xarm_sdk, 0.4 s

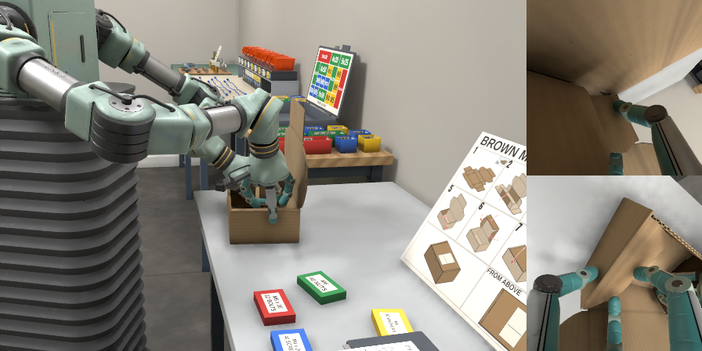R 562 -50 77, 6 36 -93, -26 91 34, 51, tips 0 -33 147, 29 21 147, -28 16 147. L 544 149 28, 76 17 -63, -20 98 2, 0, tips 0 6 145, -1 -7 143, -9 -5 147. Base. Camera 703 -1127 478, -14 95 -29, 99 15 2
right.set_servo_cartesian([562.4, -50.0, 77.1, 160.2, 8.3, -167.0])
right.set_gripper_position(305)
right.move_thumb(0.0, -33.0, 146.6)
right.move_index(29.1, 20.6, 147.4)
right.move_middle(-27.6, 16.2, 146.8)
left.set_servo_cartesian([544.2, 149.2, 28.0, 177.9, 51.2, -170.3])
left.set_gripper_position(0)
left.move_thumb(0.0, 6.4, 144.5)
left.move_index(-0.6, -6.5, 143.2)
left.move_middle(-9.4, -4.8, 146.6)
base.move(0.0, 0.0, 0.0)

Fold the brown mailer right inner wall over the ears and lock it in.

right.set_servo_cartesian([567.0, -47.7, 69.9, 165.9, 12.0, -166.8])
right.set_gripper_position(212)
right.move_thumb(0.0, -31.6, 146.7)
right.move_index(26.6, 13.1, 146.3)
right.move_middle(-27.5, 16.1, 146.9)
left.set_servo_cartesian([543.6, 150.7, 18.6, 177.1, 54.4, -170.7])
left.set_gripper_position(193)
left.move_thumb(0.0, -17.9, 127.9)
left.move_index(-24.2, 13.7, 118.7)
left.move_middle(23.7, 14.0, 116.9)
